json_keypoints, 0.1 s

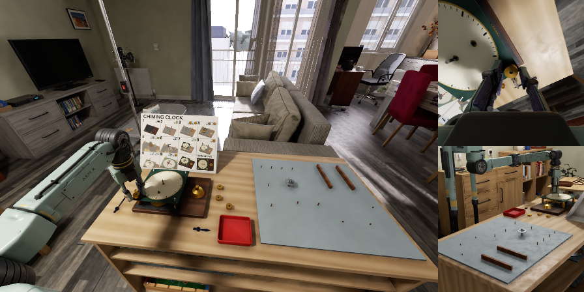R 722 241 96, 0 0 -100, -67 75 0, 33. Base. Camera 243 -14 607, 82 -13 -56, -16 -99 0
{"arm": {"points": [722.1, 240.7, 215.8, 739.7, 220.9, 95.8, 704.3, 260.6, 95.9]}, "base": [0.0, 0.0, 0.000]}

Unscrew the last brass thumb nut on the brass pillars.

{"arm": {"points": [722.1, 240.6, 215.8, 727.4, 214.7, 95.8, 716.5, 266.8, 95.9]}, "base": [-0.1, 0.1, 0.000]}
